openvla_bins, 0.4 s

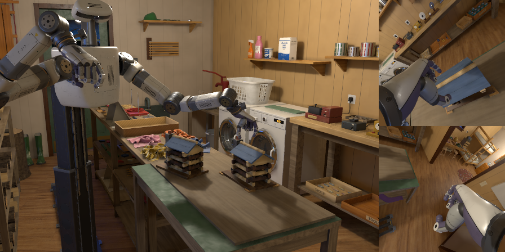R -315 -116 1070, 0 97 24, 90 10 -42, 28, tips 16 17 107, 16 77 108, 6 44 74, -10 40 66, -21 39 59. L 283 49 1678, 1 97 22, -90 10 -42, 45, tips 14 -6 122, 15 -88 122, 7 -43 74, -10 -40 66, -21 -40 59. Base. Camera 685, 0 -97 -23

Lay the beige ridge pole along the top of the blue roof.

128 128 128 128 128 128 75 128 128 128 128 128 128 128 128 128 128 128 128 128 128 128 69 101 123 128 128 128 119 129 128 127 128 128 128 128 128 128 128 128 128 128 128 128 128 128 128
